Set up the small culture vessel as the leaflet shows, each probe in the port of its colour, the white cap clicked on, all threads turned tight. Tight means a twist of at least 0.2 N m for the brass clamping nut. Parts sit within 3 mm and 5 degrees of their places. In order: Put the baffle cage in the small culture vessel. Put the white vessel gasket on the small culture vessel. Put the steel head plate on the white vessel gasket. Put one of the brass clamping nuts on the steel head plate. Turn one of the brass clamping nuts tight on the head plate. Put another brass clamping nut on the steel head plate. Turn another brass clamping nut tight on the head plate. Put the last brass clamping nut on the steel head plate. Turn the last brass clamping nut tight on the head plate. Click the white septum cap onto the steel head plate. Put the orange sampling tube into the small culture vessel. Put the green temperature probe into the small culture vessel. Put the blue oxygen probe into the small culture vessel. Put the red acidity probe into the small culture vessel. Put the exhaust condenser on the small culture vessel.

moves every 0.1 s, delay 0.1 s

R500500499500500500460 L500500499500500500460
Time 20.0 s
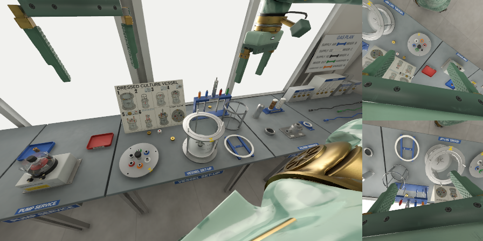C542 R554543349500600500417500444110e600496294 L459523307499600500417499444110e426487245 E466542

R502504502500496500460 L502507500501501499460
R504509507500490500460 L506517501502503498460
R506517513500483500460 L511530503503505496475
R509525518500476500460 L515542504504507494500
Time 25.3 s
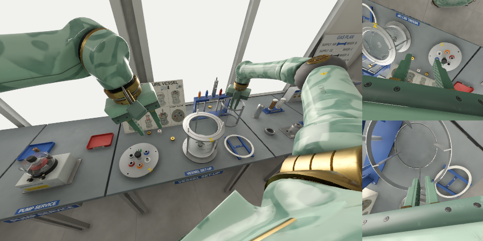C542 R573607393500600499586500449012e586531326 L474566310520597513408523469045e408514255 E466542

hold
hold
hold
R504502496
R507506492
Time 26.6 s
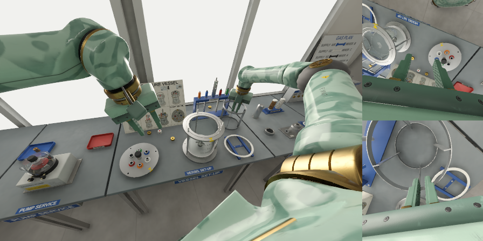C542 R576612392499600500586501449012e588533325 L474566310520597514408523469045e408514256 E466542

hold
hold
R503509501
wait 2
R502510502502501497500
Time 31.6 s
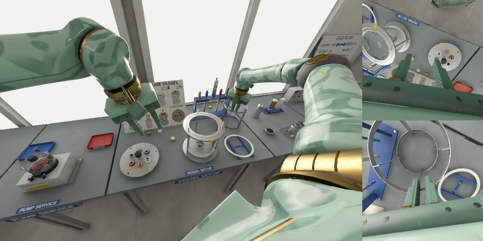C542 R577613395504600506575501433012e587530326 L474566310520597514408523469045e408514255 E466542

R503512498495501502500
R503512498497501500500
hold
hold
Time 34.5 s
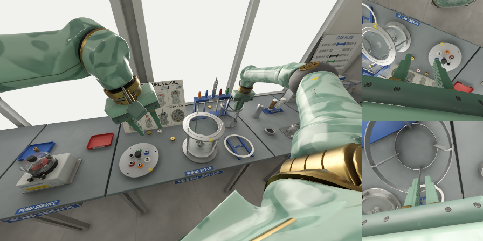C542 R581613395500600500600500509012e585535327 L474566310520597514408523469045e408514255 E466542

R500510505e489502507
R500512506e488498505
R500511507503501500500e497497502
R500511508507501500500
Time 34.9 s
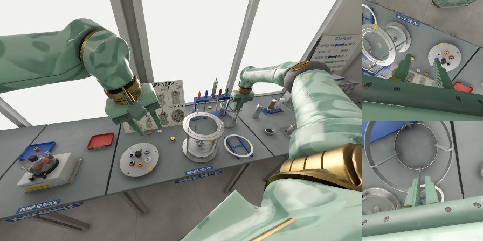C542 R581614397500600501600500509012e583534330 L474566310520597514408523469045e408515256 E466542

R501511509512501500500
R501511509516502501500
R501511510519502501500
R501511510519502501500
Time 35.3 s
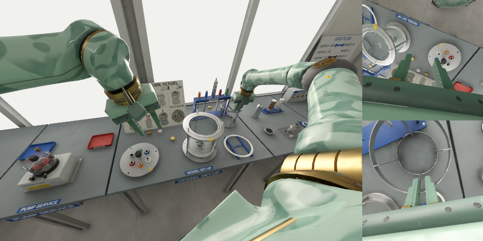C542 R581614397499598520600499509012e594532322 L474566311520597514408523469045e408515257 E466542

R501511510519501502500
R500511510518501502500
R500512510515502502500
R499512510510502501500
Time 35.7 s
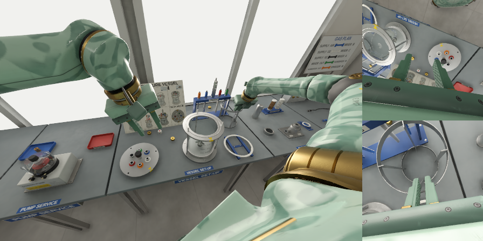C542 R581613398497591542600499509011e605540313 L474566311520597514408523469045e408515257 E466542

R500513509503501500500
R501514508496501500500
R502515507490502499500
R502516506486502499500
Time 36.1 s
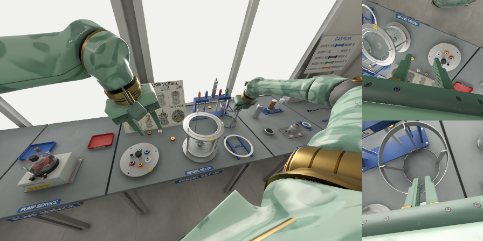C542 R581613399497593537600500508012e602535316 L474566311520597514408523469045e408515257 E466542

R501515506484502498500
R500515506484502498500
R499514505484502498500
R499514504484502498500
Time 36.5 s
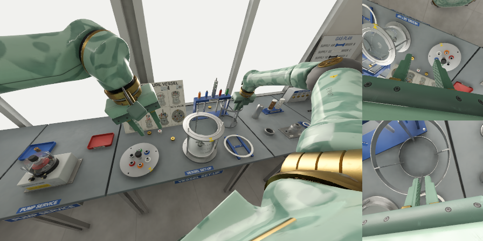C542 R581614398499599516600500507012e592531323 L474566310520597514408523469045e408515256 E466542

R499514503487501499500e462511522
R498508501492501499500e471505514
Re486499507
R500496498500500500500
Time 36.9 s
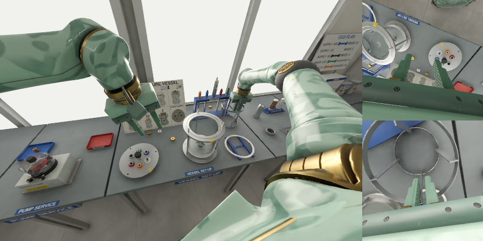C543 R581618397500600499600500506012e577535330 L474567310520597513408523469045e408514254 E466542

hold
hold
hold
hold
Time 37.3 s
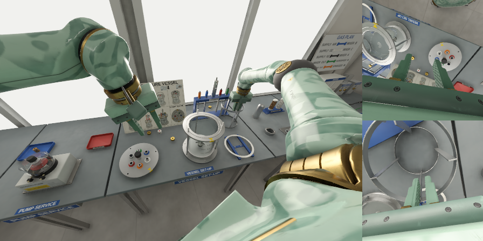C542 R581617397500600499600500506012e576534331 L474566310520597513408523469045e408514254 E466542

R496502497
R492505497501499500500
R495505495
R499503492501500500500e513496493
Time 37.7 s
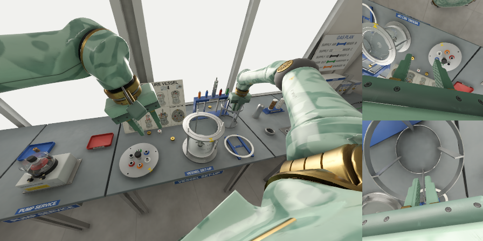C542 R579618397500600500600500507012e576533331 L474566310520597513408523469045e408514255 E466542

R500501493
hold
hold
R500500500500500500488
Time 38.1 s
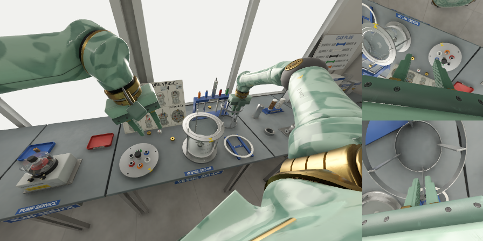C542 R578619395500600500600500507012e580533329 L474567310520597513408523469045e408514255 E466542

hold
hold
hold
hold
hold
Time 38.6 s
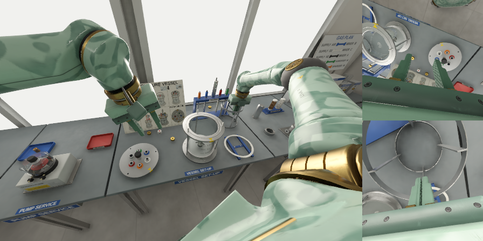C542 R579619395500600500600500507002e580533329 L474567310520597513408523469045e408514255 E466542

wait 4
R501492496
R502484494e513491492
R501478495500500500500e515493491
R500473497e513493491
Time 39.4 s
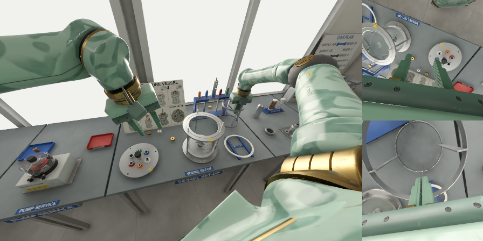C542 R579615393500600500600500507002e583530327 L474566310520597513408523469045e408514255 E466542

R500467498e512490491
R500462497e510485490
R500458496e509485491
R500456496e507485491
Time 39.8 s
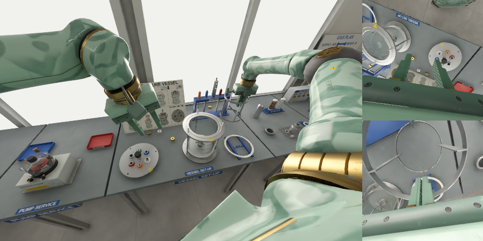C542 R579598392500600500600500507002e589524322 L474566310520597513408523469045e408514255 E466542

R500455496e505484492
R500455496e503484492
R498455494500498500500e502483492
R494456491500497500500
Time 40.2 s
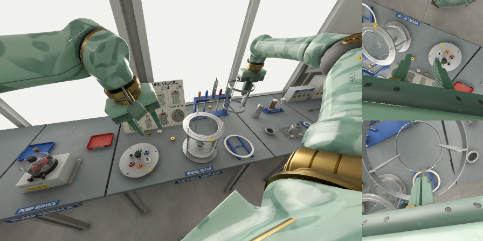C542 R579581390500600500600500507002e591519320 L474566310520597513408523469045e408514255 E466542

R490458488500494500500
R486461484500491500500
R480466479500489500500
R475472475500486500500
